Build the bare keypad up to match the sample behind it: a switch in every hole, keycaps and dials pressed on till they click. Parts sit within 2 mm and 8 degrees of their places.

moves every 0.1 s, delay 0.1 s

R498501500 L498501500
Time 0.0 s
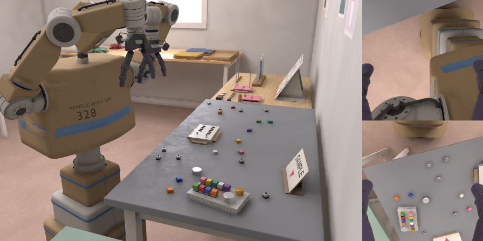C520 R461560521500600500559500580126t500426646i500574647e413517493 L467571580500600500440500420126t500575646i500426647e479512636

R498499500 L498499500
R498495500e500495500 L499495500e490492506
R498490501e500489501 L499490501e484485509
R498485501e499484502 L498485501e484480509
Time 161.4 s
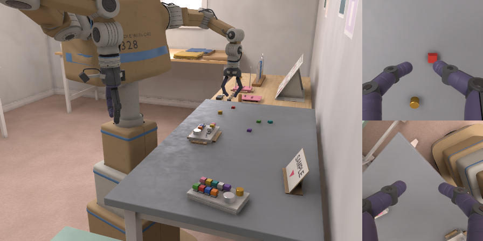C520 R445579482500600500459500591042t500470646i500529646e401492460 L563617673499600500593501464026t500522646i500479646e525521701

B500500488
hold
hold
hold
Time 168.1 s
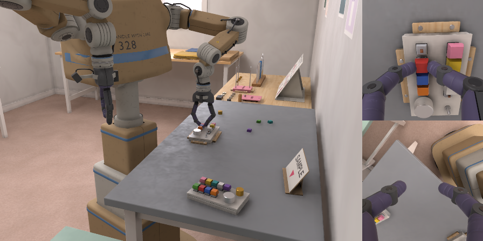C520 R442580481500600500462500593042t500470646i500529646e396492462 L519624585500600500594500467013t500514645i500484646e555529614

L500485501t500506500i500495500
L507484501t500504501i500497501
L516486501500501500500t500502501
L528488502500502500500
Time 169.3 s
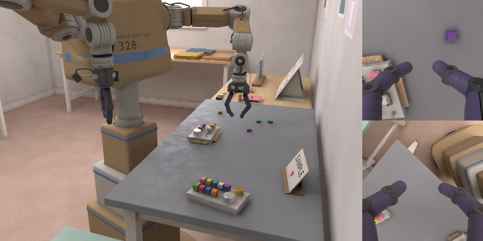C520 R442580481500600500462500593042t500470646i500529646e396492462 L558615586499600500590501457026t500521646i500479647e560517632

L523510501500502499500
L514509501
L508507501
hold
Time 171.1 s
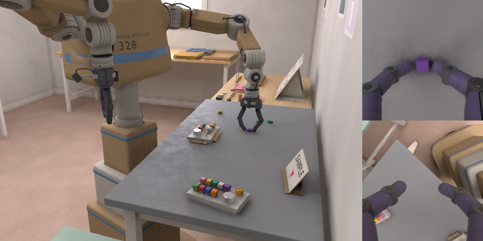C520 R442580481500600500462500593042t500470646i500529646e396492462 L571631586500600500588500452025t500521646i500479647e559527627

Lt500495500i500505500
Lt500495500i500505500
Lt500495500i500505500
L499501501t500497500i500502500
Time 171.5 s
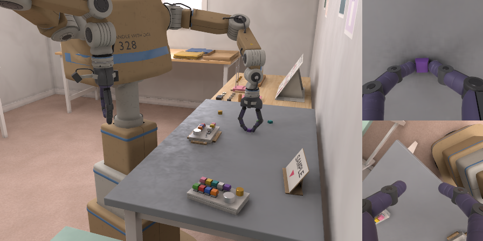C520 R442580481500600500462500593042t500470646i500529646e396492462 L571631586500600500588500453015t500515646i500484647e559527627

Lt500490495i500516493
L499500501t500479489i500531483
L499495501t500472483i500540473
L498488500i500539474
L492476498i500539475
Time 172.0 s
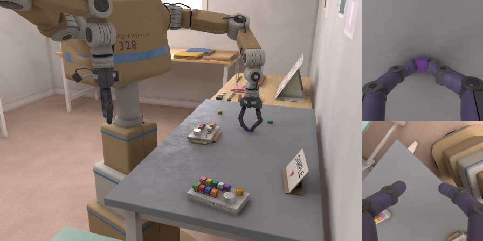C520 R442580481500600500462500593042t500470646i500529646e396492462 L571630586500600500588500453009t500512645i500486646e559527627

L484468495500499500500t500474485
L474473491500497500500
L464481487500497500500e499487491
L457487484501497500500
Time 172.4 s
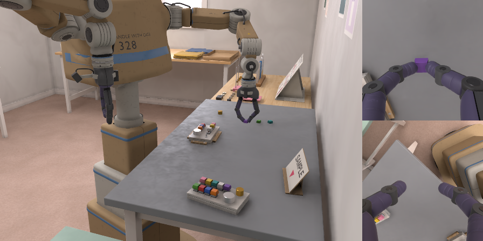C520 R442580481500600500462500593042t500470646i500529646e396492462 L564619584501600499589499455009t500512645i500486646e560520629

L453491483501496501500
L451496482500496501500
L451499482500496501500
L455502484500496501500
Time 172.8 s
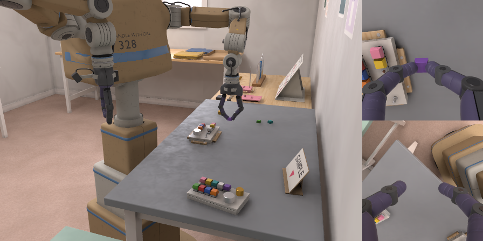C520 R442580481500600500462500593042t500470646i500529646e396491462 L545614576501600500592499460009t500512645i500486646e558519620

L460503486500496500500
L469503490500497500500
L477503493
L486503495500499501500
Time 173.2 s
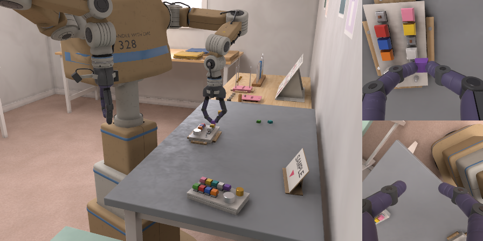C520 R441580481500600500462500593042t500470646i500529646e396491462 L528615570501600500594499465009t500512645i500486646e554522609

L492503498
L496502500
hold
hold
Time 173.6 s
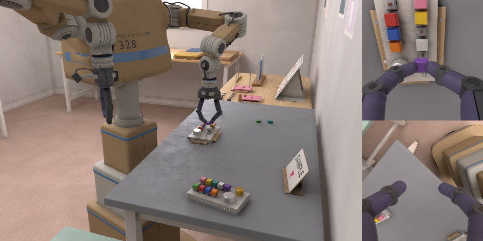C520 R441580481500600500462500593042t500470646i500529646e396491462 L524616568500600500594500466009t500512645i500486646e552523606

L500507500499499500500
L500514500
L500516500
L500514500
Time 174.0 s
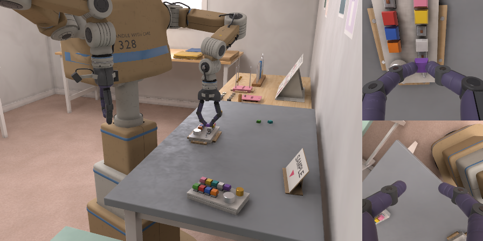C520 R441580481500600500462500593042t500470646i500529646e396491462 L524619568500600500594500467009t500512645i500486646e552525606

L500511501
L500509501
L499508501
L499508501
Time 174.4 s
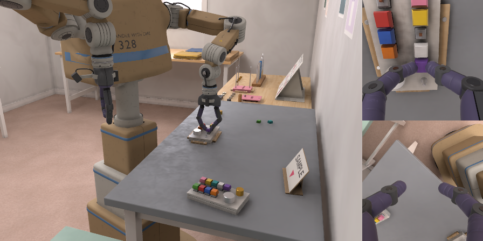C520 R441580481500600500462500593042t500470646i500529646e396491462 L524623568500600500594500467009t500512645i500486646e551528605

L499510501
L500512501
hold
L499510501
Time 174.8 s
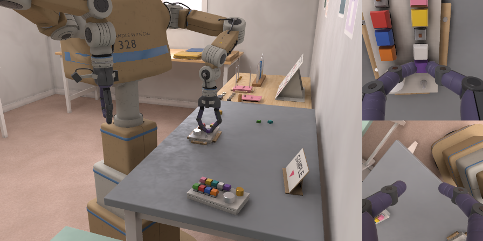C520 R441580481500600500462500593042t500470646i500529646e396491462 L524625568500600499594500467009t500511644i500486645e551529606

hold
hold
L499506501t500486494i500522491
L499503501t500500501i500501500
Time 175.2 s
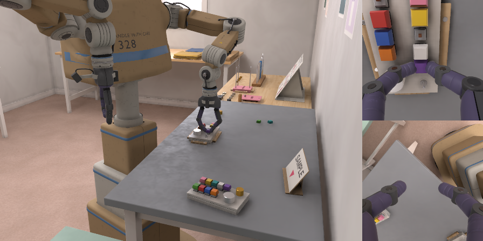C520 R441580481500600500462500593042t500470646i500529646e396491462 L524625568500600500594500467009t500511644i500485645e551529606

L499501501t500502500i500498500
L499497501t500504499i500497500
L499491501t500503499i500497500
L501485502
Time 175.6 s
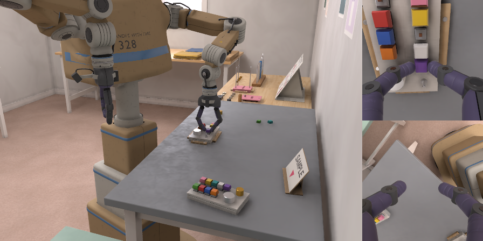C520 R442580481500600500462500593042t500470646i500529646e396491462 L524623568500600500594500467016t500515644i500482646e551529606

L506484506t500503501
L513486511501501500500t500504501i500499500
L524489518501502500500i500499501
L533491525500503500500t500503501i500499501
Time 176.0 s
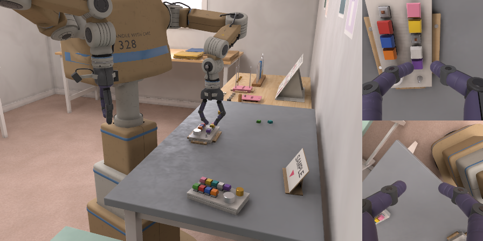C520 R441580481500600500462500593042t500470646i500529646e396491462 L528617571500600500594500466022t500519645i500481646e554524609

L540495531500504500500i500499501
L542499533500504500500
L544500533500504500500
L544501533500504500500e504493539
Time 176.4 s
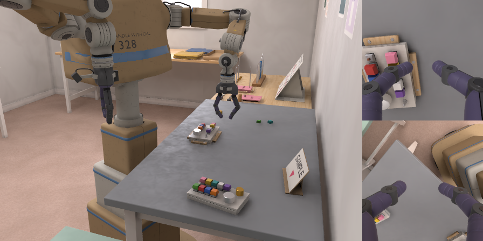C520 R442580481500600500462500593042t500470646i500529646e396491462 L546615584500600500592500461025t500521646i500479647e559521626

L545501534500504499500e502492536
L544501533500504499500
L544501533501504500500
L545500533500504500500
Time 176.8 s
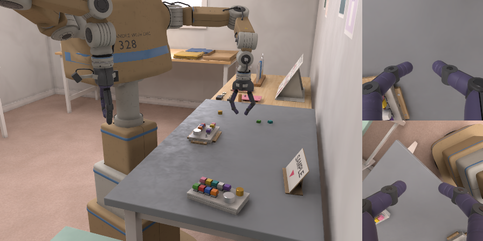C520 R442580481500600500462500593042t500470646i500529646e396492462 L565615598500600500589500455025t500521646i500479647e560518642

L540504530500504499500
L535506527500503499500
L528509521500503499500
L520510516
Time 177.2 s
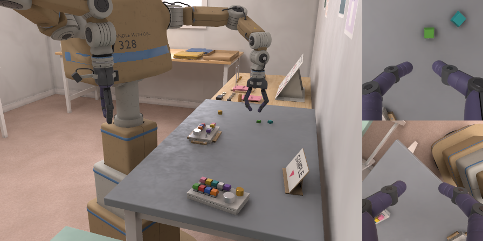C520 R442580481500600500462500593042t500470646i500529646e396491462 L582616610499600499587500451025t500521646i500479647e559518650

L512509510500501499500
L506507506
L502504502
hold
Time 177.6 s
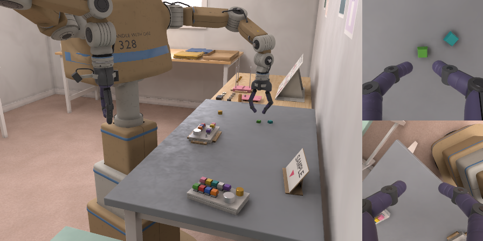C520 R442580481500600500462500593042t500470646i500529646e396491462 L587620614500600500586500449025t500521646i500479647e559520650

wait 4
L499500500
hold
hold
hold
L499511501
L499520501
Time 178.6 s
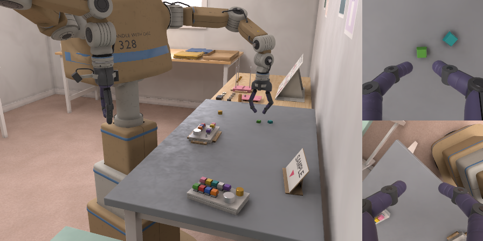C520 R442580481500600500462500593042t500470646i500529646e396491462 L587620614500600500586500449025t500521646i500479647e559520650

L499524501
L499522501
L499517501
L499512501
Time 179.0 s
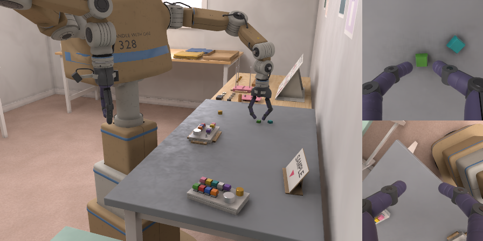C520 R442580481500600500462500593042t500470646i500529646e396491462 L587628614500600500586500449025t500521646i500479647e559525647

hold
L499502500
Li500499500
Lt500501500
L499502500500499500500t500496500i500504500
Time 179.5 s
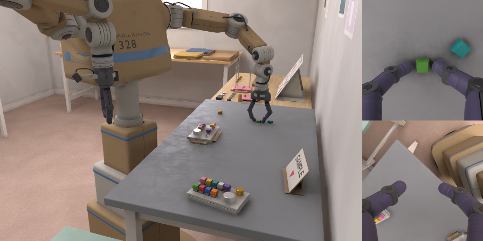C520 R442580481500600500462500593042t500470646i500529646e396491462 L587631614500600500586500449025t500521646i500479646e559527646

hold
Lt500496500
Lt500495500i500504500
Li500504500
